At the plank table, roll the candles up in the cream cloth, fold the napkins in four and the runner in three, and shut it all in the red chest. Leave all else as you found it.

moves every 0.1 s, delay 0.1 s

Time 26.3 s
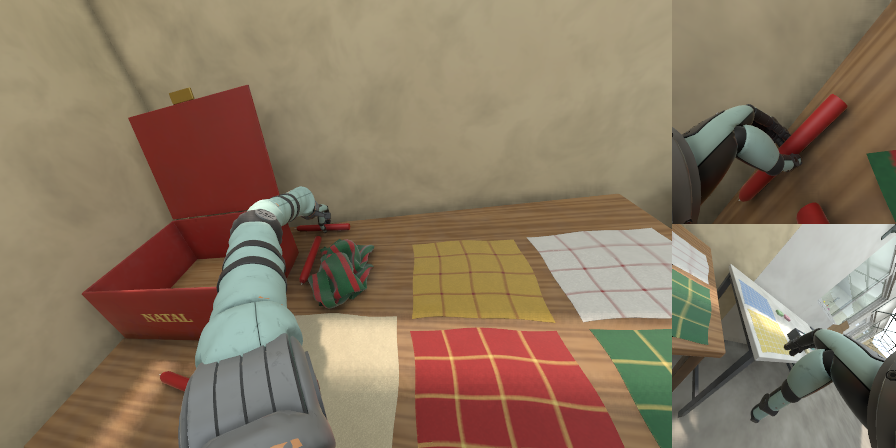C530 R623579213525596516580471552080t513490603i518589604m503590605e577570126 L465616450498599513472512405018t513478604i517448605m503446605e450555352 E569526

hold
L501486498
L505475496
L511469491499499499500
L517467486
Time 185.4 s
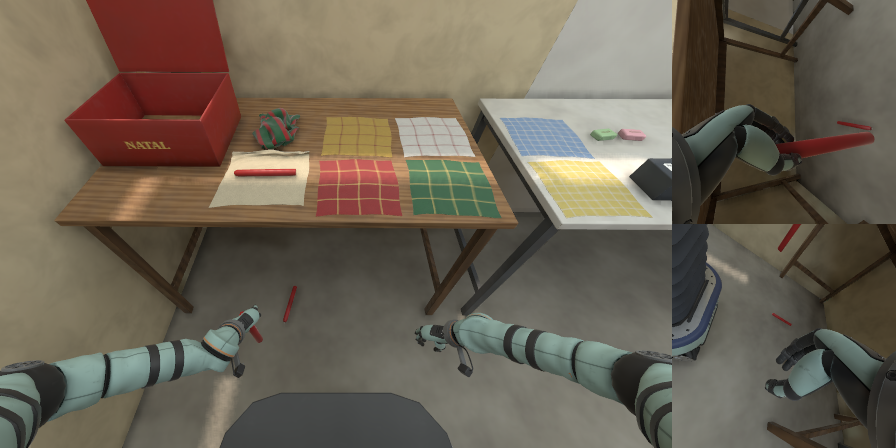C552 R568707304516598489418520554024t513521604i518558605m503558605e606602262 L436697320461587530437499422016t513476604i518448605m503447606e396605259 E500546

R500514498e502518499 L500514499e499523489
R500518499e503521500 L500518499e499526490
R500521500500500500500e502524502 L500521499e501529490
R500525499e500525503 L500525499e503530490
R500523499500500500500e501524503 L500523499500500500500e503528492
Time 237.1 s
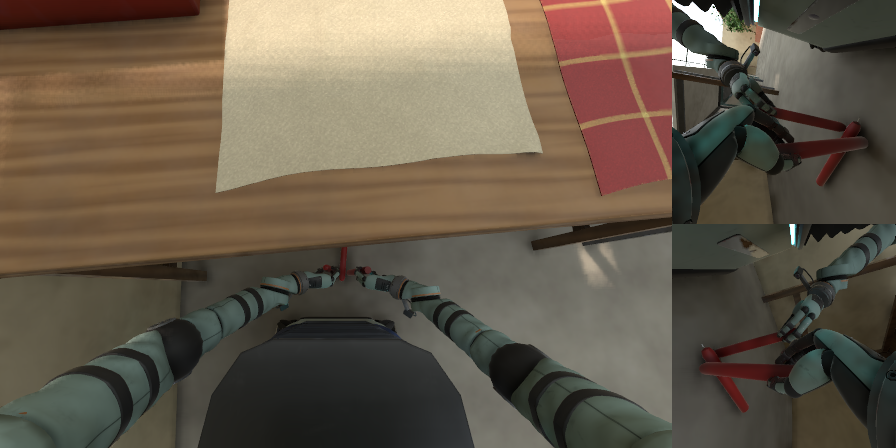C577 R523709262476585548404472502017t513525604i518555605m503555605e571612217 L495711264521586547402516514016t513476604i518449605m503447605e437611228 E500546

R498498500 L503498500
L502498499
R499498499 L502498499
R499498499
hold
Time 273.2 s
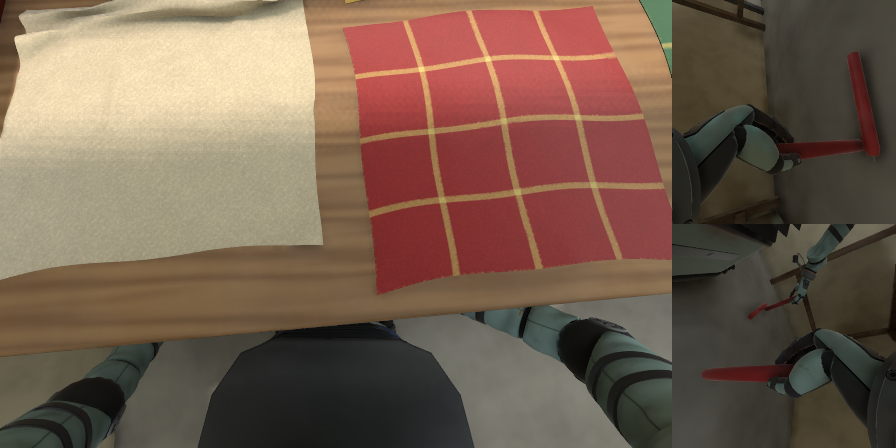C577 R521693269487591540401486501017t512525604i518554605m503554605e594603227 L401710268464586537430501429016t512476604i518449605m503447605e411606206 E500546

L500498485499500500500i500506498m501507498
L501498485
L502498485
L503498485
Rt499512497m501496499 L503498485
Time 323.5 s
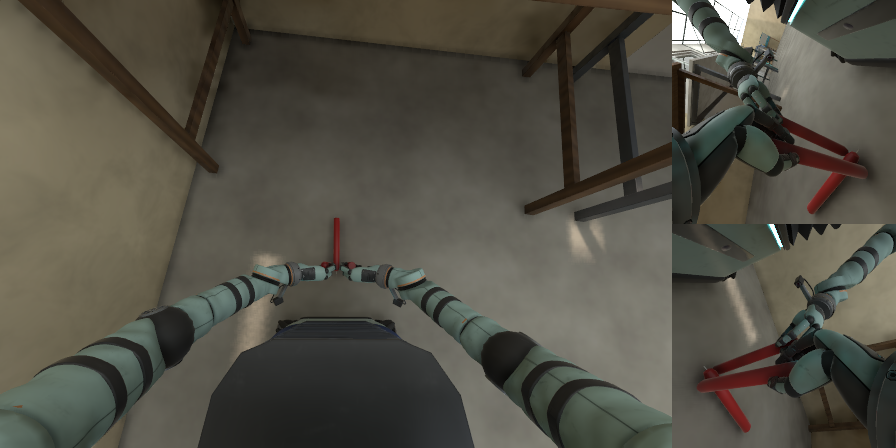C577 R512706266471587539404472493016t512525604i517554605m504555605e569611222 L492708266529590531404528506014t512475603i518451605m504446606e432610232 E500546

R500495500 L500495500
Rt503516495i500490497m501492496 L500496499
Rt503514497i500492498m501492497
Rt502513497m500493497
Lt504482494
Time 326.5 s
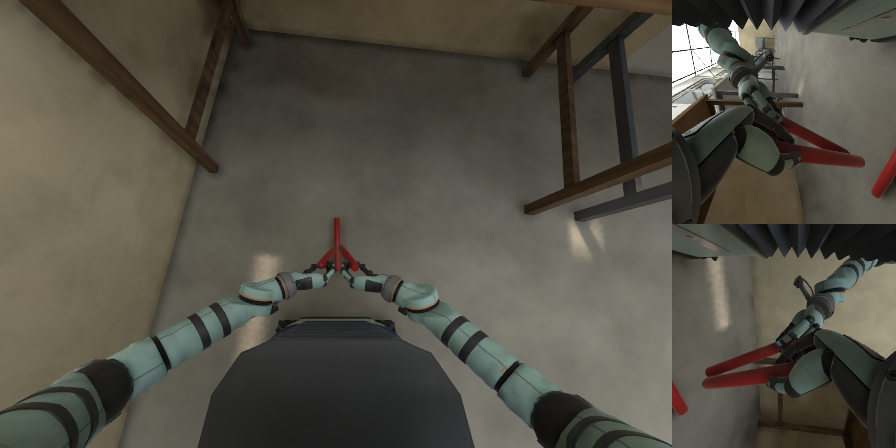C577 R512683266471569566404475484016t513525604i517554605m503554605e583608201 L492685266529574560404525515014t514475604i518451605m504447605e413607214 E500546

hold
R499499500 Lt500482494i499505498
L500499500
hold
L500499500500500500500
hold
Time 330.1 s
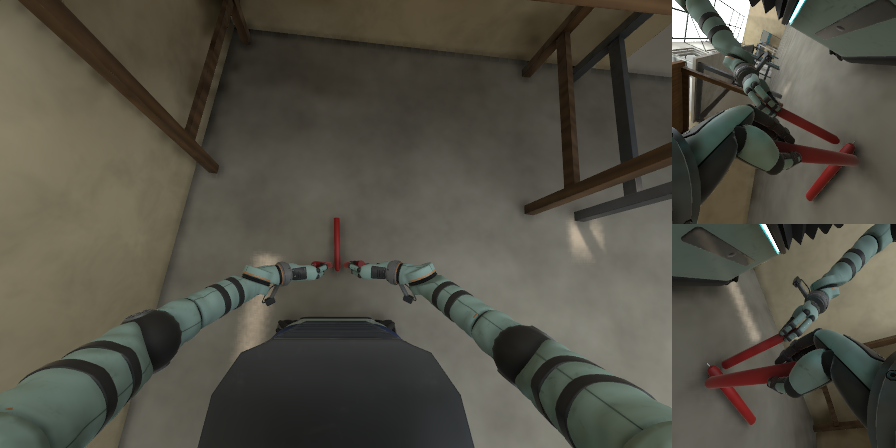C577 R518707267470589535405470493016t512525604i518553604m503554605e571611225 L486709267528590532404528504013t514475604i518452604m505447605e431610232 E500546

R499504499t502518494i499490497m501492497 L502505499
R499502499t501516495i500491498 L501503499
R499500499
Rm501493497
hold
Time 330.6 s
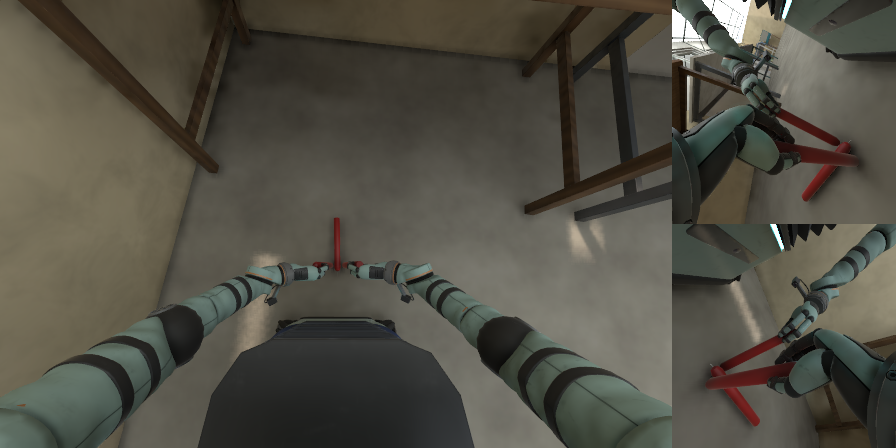C577 R517709267470589534405470493016t512525604i518553605m504554605e567611228 L487711266528590532404528504013t513475604i518451604m505447605e437610233 E500546

hold
hold
hold
L500497500
hold
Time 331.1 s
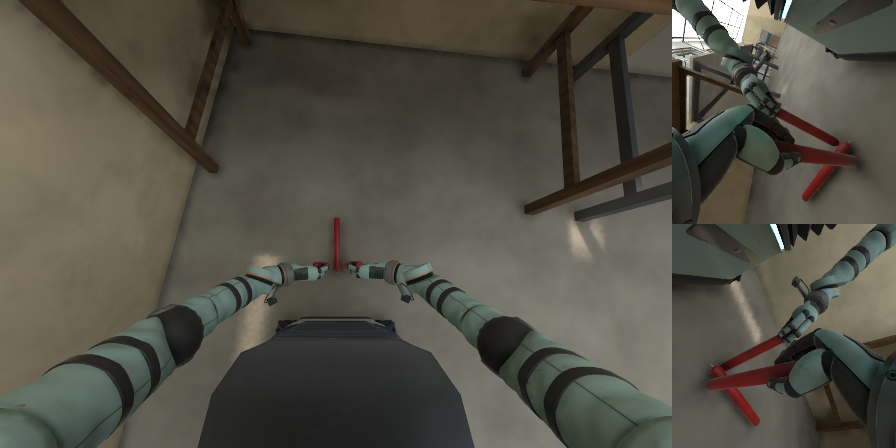C577 R517709267470589534405470493016t512525604i518553605m504555605e567611228 L487711266528590532404528504013t513475604i518451604m505447605e437610233 E500546

L500497499
hold
hold
R499498499 L501497499
R498498498 L502497498
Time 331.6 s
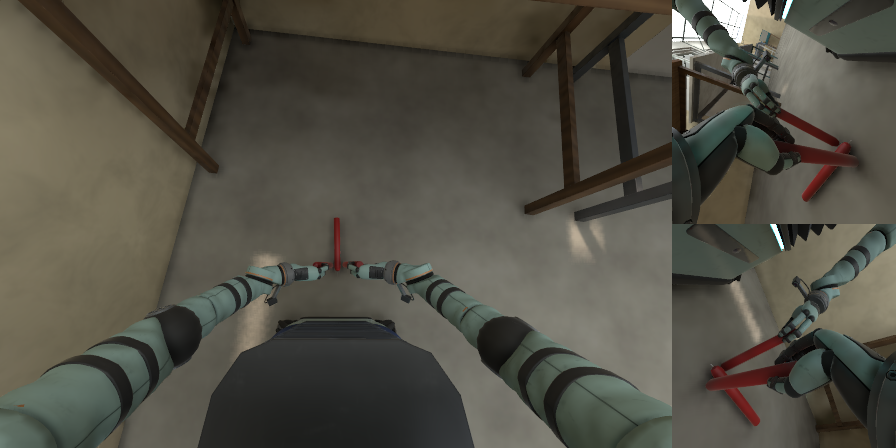C577 R517709267470589534405470493016t512525604i518553605m504555605e567611228 L487711266528590532404528504013t513475604i518451604m505447605e436610233 E500546

R497498498t502517495i499491497 L503498498
R497498497 L502498498
hold
R499497499
hold
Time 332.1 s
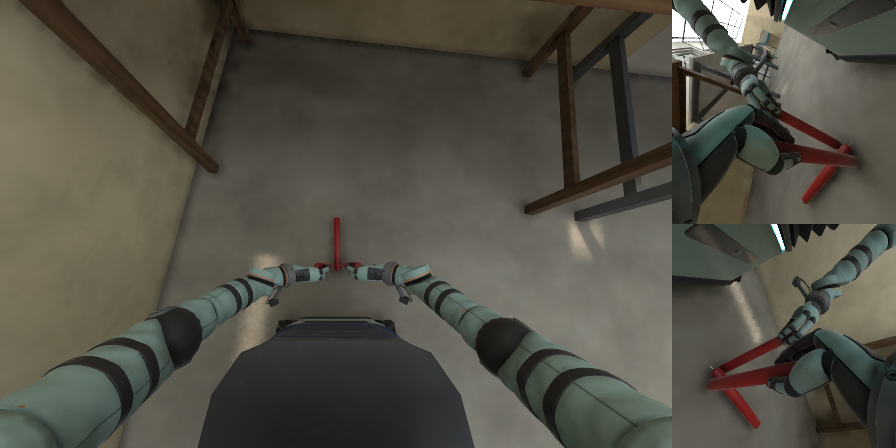C577 R516709266470589534405471493016t513525605i518553605m504555605e567611227 L488711265528590532404528504013t513475604i518451604m505447605e436610232 E500546

hold
R498498499 L502497500
R496498499 L504497500
R496497500 L504497500
R496497500 L504497500
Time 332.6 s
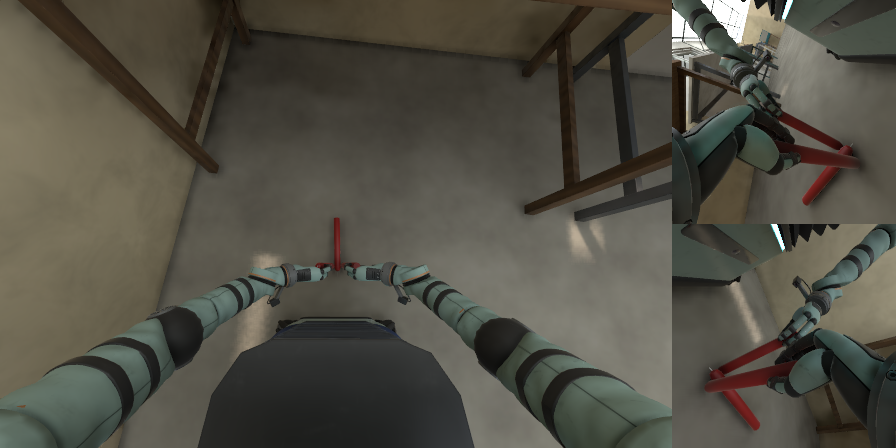C577 R515709266470589534405471493016t513525605i518553605m504555605e566611227 L489711266528590532404528504013t513475604i518451604m505446605e437610232 E500546

R496497499 L504497499
R495497499 L503497499
R495497499 L503497500
R496497500 L504497500
R496497500 L504497499
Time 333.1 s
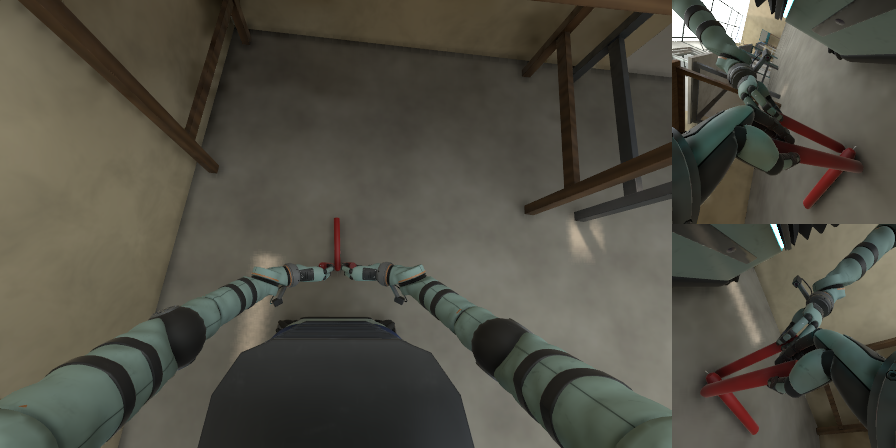C577 R512709266470589534405471493016t512525605i518553605m504555605e565611227 L491711266528590532404528504013t512475604i518451604m505446605e438610232 E500546

R496497500 L503497499t503477491
hold
R499497499t504517494m500492497
Rt505520494i499489496m500491497
Rt505522492i499487495m500490496
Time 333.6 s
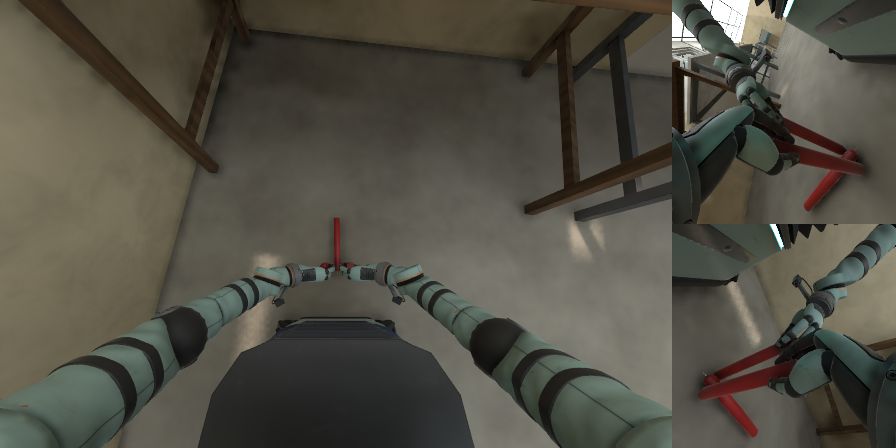C577 R511709266470589534405471493016t512525604i518554605m504556605e564611227 L492711266528590532404528504013t512474604i518451604m505445605e438610232 E500546

Rt504516495i499490497m500492497
Rt504517494i499489496m500491496
Rt504520493i499488495m500490496 Lt505477491m499516492
R500496499t503516495i499490496m501492496
Rt503517495i499489496
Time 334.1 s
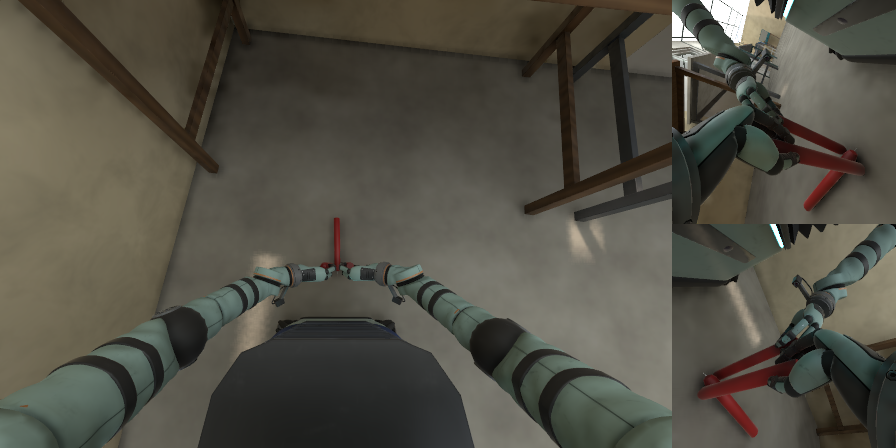C577 R511708266470589534405471493016t513526604i517554605m503555605e565611227 L492711266528590532404528504013t513474603i518451605m502446605e438610232 E500546

Rt503519493i500487495m501490496
Rt504522492i500485495 Lt501479491i499509496
Rt503516495i500489497m500492497
Ri499489496
R500496500 L500496500t499480492i499510497m503516492
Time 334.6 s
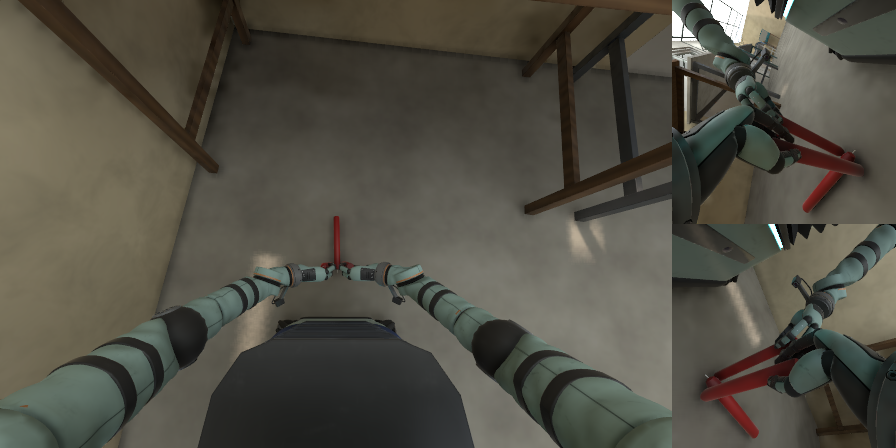C577 R511708266470589534405471493016t513526604i518554605m503555605e565611226 L492711266528591532404528504012t516472603i518450605m501446605e438610232 E500546

R500495500 L500495500
R500494500t503517495 L500494499
R500494500t502516495 L501493499t498480492i499511496
R499494500 L500494500
R500494499t503518494i499488496m501491496 L499494500
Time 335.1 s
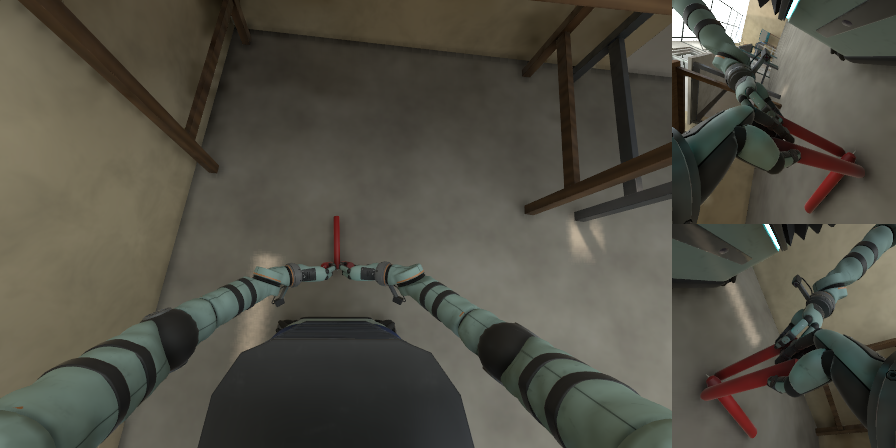C577 R511707266470589534405471493016t513526604i518554605m503555605e568611225 L492709266527591532404528504013t514473603i518450605m503445605e434610231 E500546

R500494499t502516495i499489496m501492496 L501494500
R500494500 L500494499
R500494500 L500494500
R500495500 L500494500
R500496500
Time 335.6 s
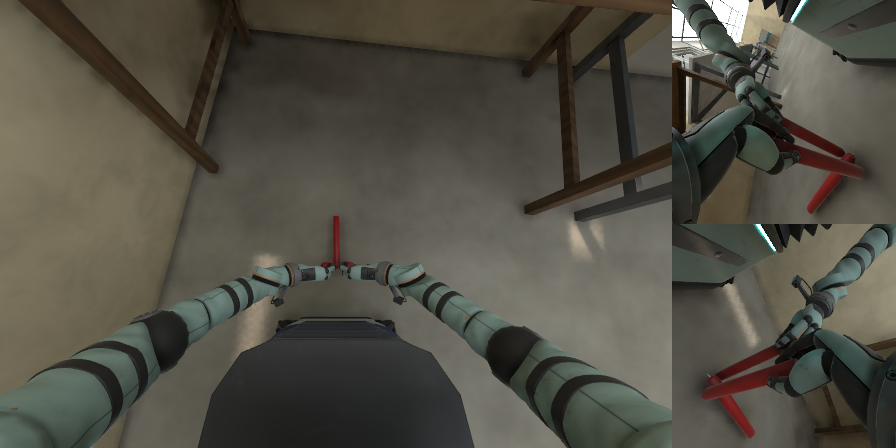C577 R511705266470589534405471493016t513526604i518554605m503555605e571611224 L492707266528591532404528504013t514473603i518451605m503445605e430610231 E500546

hold
hold
R499495501500499501500 L500496501500500499500
R499493503499499501500 L500493503499500499500
R500490505498500501500 L501490505498500499500
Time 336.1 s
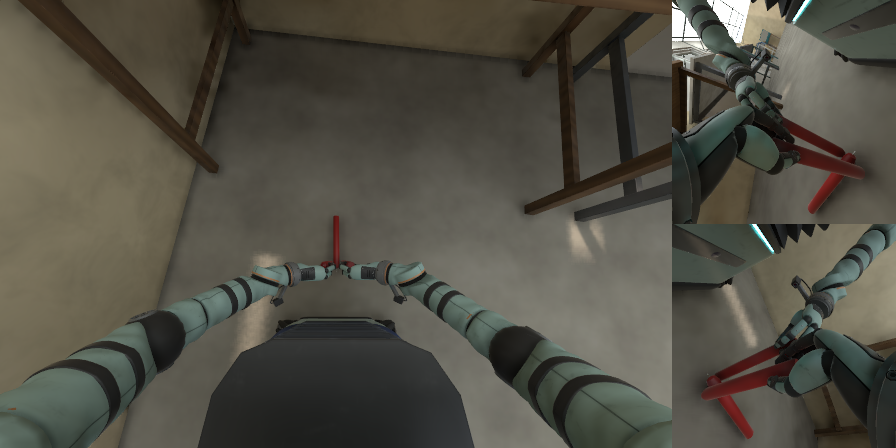C577 R511704267470589533405470493016t513526604i518554605m503555605e572611224 L492706267528591532404528504013t513473603i518451605m503445606e429609231 E500546

R501487507497500500500 L500487507497500499500
R500485509495500500500 L499485509495500499500t499480492i499509497
R500483511495500501500 L500483510495500499500
R499483512495500501500 L500482512495500500500
R500483512494500501500 L500483513495501500500
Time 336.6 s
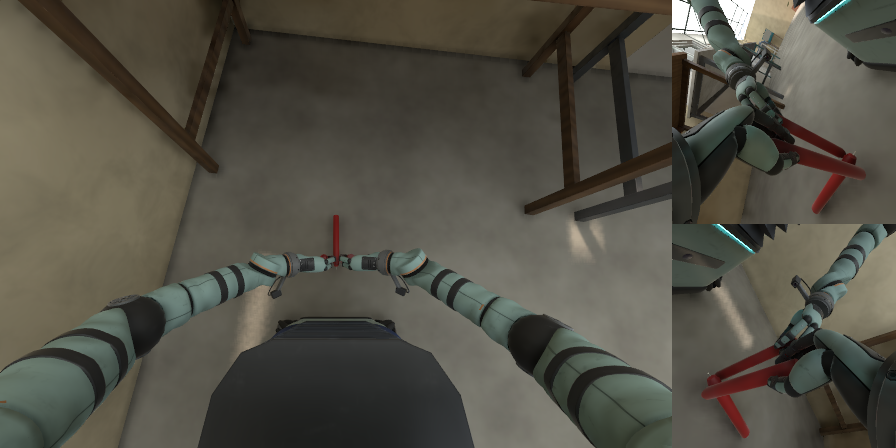C577 R511697272470592526405470496016t513526604i518554605m503555605e580608230 L492698272528593524404528501013t511474603i518452605m504445606e421606239 E500546

R500483513495500501500 L500484512494501499500
R499484514495499501500 L500484513494500499500
R499484515494499500500 L500484515495500499500t503479492i499507497
R500484515495500500500 L500484515495500499500
R499484515495500501500e501493515 L500484515495500499500
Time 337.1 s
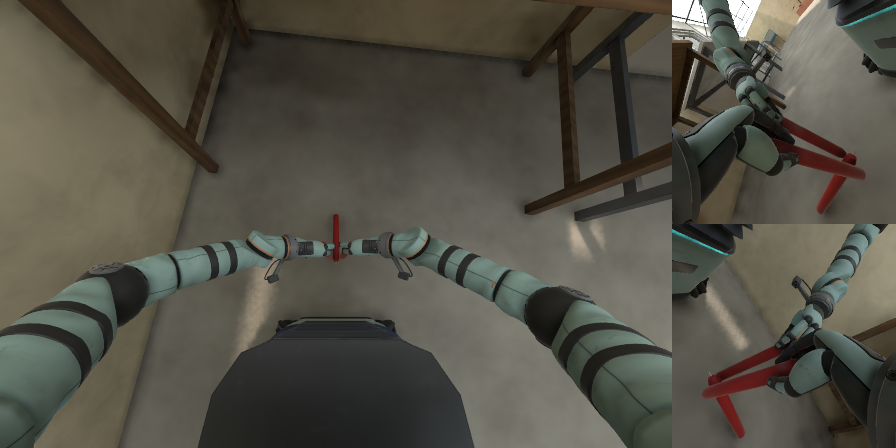C577 R511689280470594516405470499016t513526604i518554605m503555605e584603241 L492691279528595514404529498013t511474603i518452605m504445606e418599250 E500546

R500486515495500501500e499494515 L500485515495500500500
R500487514495500500500e498493515 L500487514496500500500
R500489512496500500500 L500489512496500499500
R500492509498500501500 L500492509497500499500
R500494505498500501500 L500494505
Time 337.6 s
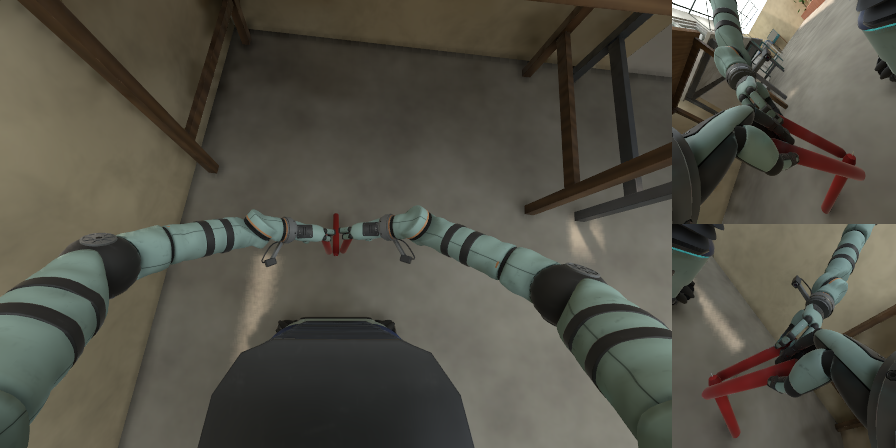C577 R511684287470595508405470501016t513526604i518554605m503555605e584600247 L492685286528596506404529496013t511474603i518452605m504445606e419594259 E500546

R499495502 L500496502499500500500
R499496500500500500500
R500497500
R500498500 Lt504479492
hold
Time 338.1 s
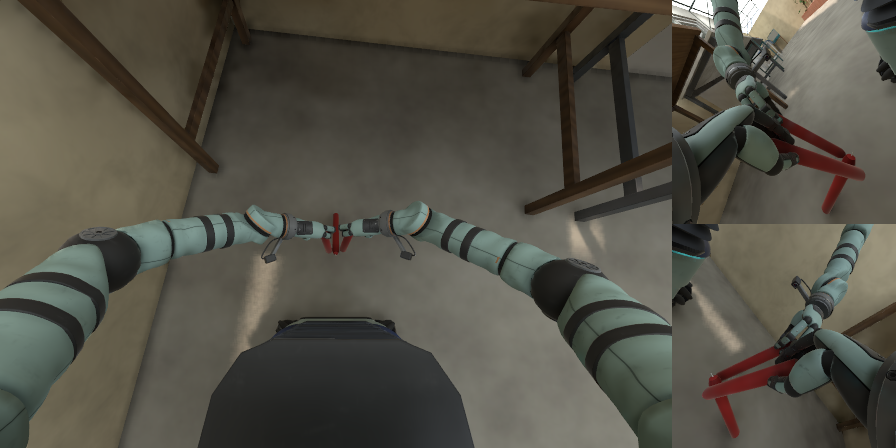C577 R511683288470595507405470501016t513526604i518554605m503555605e584599248 L492685286528596505404528496013t511474603i518452605m504445606e419593260 E500546

hold
hold
R500496501 L500496501
R500495503499500500500 L500495503
R500494505 L500494506499500499500
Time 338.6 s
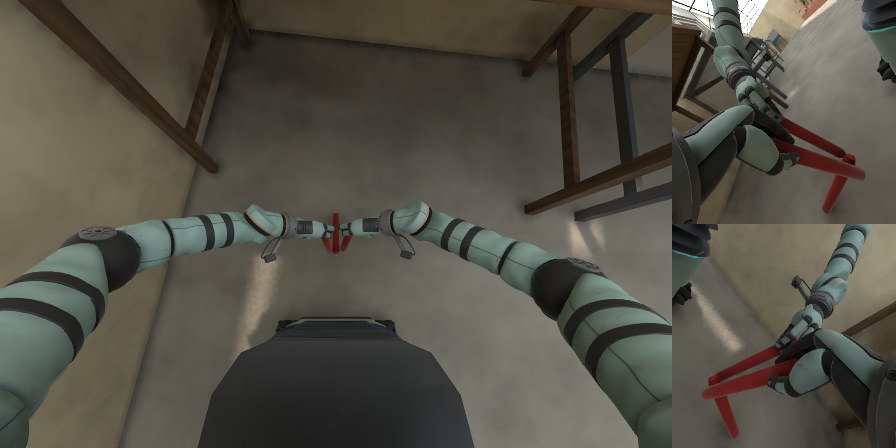C577 R511682288470595507405470501016t513526604i518554605m503555605e584598249 L492684287528596505404528496013t512474603i518452605m504445606e419593260 E500546

R500492508498500501500 L500492508497500499500
R500490511497500501500 L500491511497500500500
R499490513497500500500 L500490513497500500500
R499490514497500500500 L500489513497500500500
R500490514497500501500 L500490514497500500500
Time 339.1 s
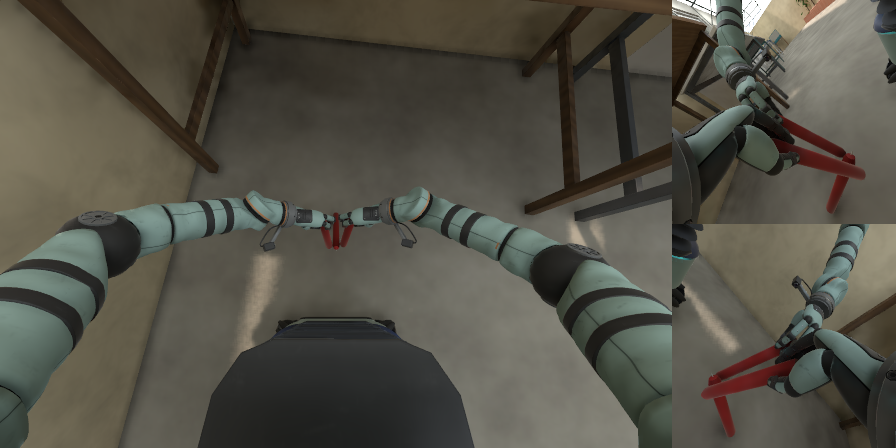C577 R511679295470595502405470503016t513526604i518554605m503555605e583596255 L492680293528596499404528494013t512474603i518452605m504445606e421589266 E500546

R500490514497501501500 L500490514497500499500
R500490514497501500500 L500490514497500499500
R500491514497500500500 L500491514497500500500
R500492515497500500500 L500492514497500500500
R499493513497500500500m501491497 L500493513
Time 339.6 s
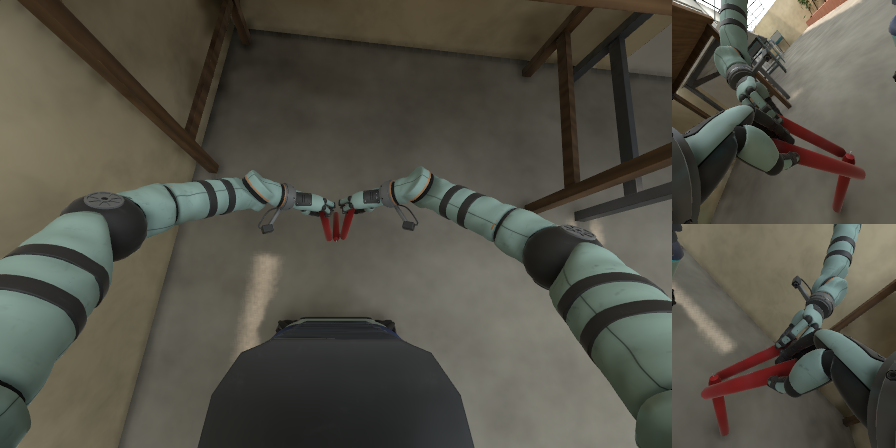C577 R511675303470595496405470505016t513526604i518554605m503555605e578593261 L492677302528596493404528493013t512474603i518452605m504445605e426585271 E500546

R499493510t503519493i499487495m501491496 L500493511498500500500
R500494507499500501500t503522492i499485494m500490496 L500495507
R500495505t503523491m500489495 L500496505
Rt503520493i499486495m500490496 Lt504479492m500517491
Rt503518494i499488495m501491496
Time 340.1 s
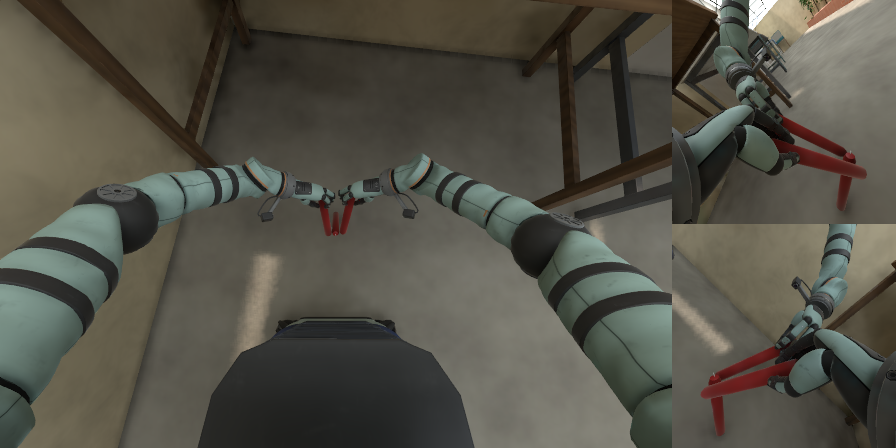C577 R511673307470595493405470506016t513526604i518554605m503555605e574591263 L492675306528596491404527492013t512474603i518452605m503446605e429584272 E500546

Rt502516495i499489496
Rt502515495 L500497499500499499500
hold
Rm501492496
Lt499480493i499509497m504516491
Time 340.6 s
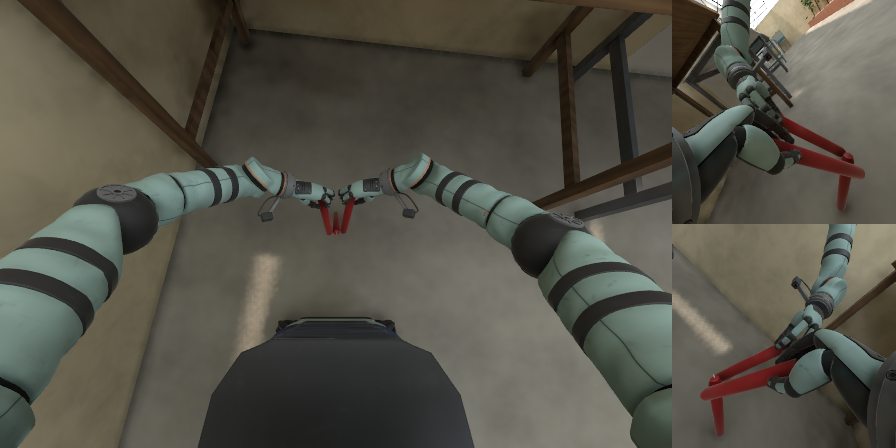C577 R511673307470595493405470506016t512525604i517554605m504555605e575591263 L492675306528596491404528491012t516473603i518451605m500447605e429585272 E500546

Lt498482494i499507497m504515492
Lt497484495i500506498m503513494
Lt497485495m502512494
Lt498485495i500504498
hold
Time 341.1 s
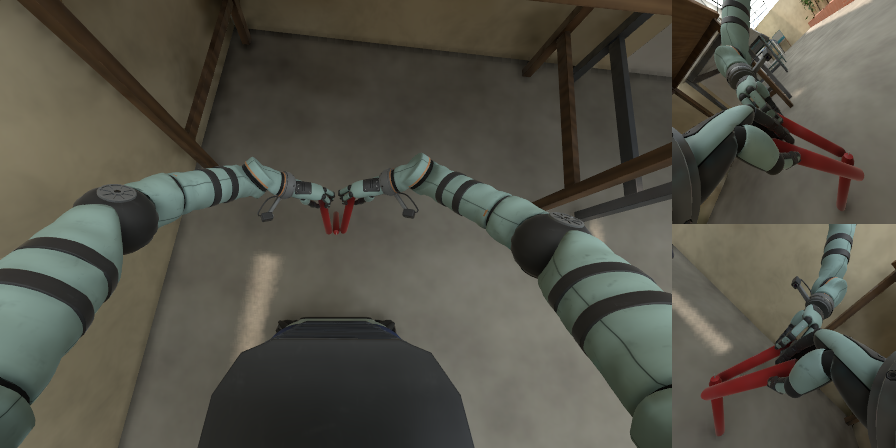C577 R511673307470595493405470506017t512525604i517554605m504555605e575591263 L492675306528596491404528492013t513475604i518451605m503446606e429585272 E500546

Lt499486496i499503499
Lt500487496m501512494
L500497498
R500497497 L500497497 B501500500
R500497496 L500497496 B503500500
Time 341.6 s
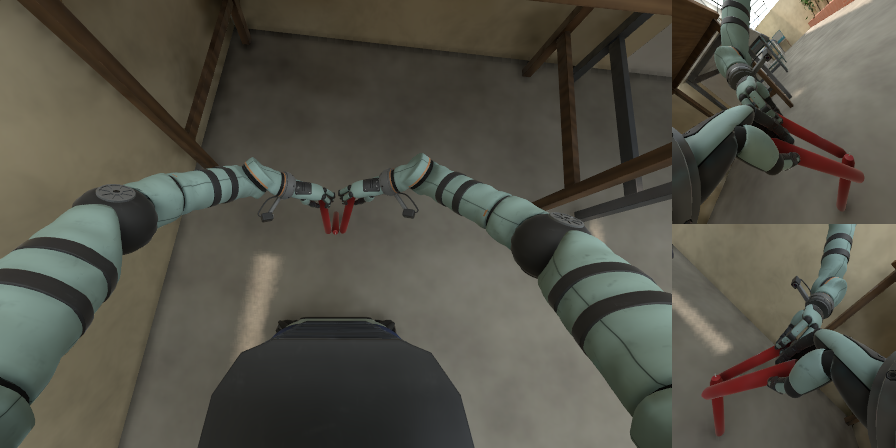C577 R511673307470595494405470506017t512525604i517554605m504555605e575592263 L492675305528595491404528492014t512475604i517451605m504445606e428584272 E500546

R500498495 L500498495 B504500500
R500498493 L500498493 B505500500
R500497491 L500497492 B507500500
R500498490 L500497491 B509500500
R500498489 L500498490 B510500500
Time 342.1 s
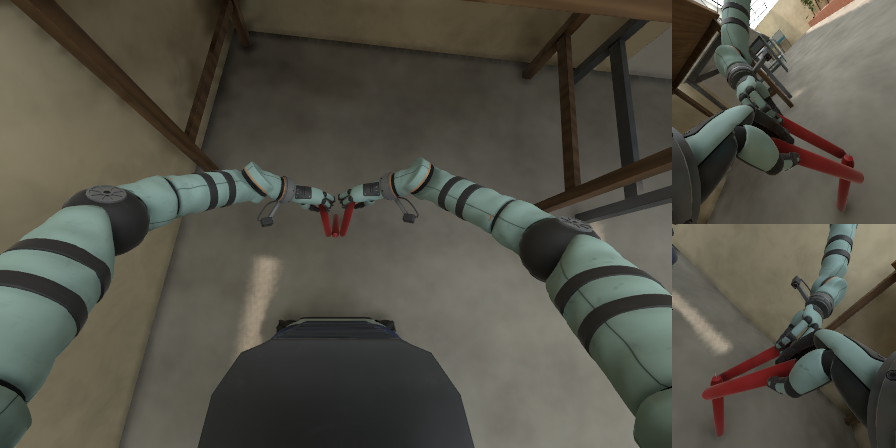C577 R511674303470595494405470506016t512525604i517554605m504555605e578592262 L492675302528596491404528491014t512475604i517451605m504445606e425584272 E500546

R500497489 L500498489t501488497m500513494 B511500500
R500497487 L500498487 B511500500
R500498486 L500498486 B512500500
R500497486 L500497485t501487496 B514500500
R500498485 L500498485 B515500500
